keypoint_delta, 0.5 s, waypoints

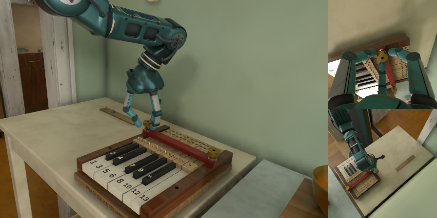R -27 268 643, 11 99 1, 99 -11 3, 35, tips 0 -26 152, 22 13 152, -22 13 152. Base. Camera 358, 2 33 94, 100 -6 0

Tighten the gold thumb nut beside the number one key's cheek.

R508499490512500469455499572t500500500i500500500m500500500
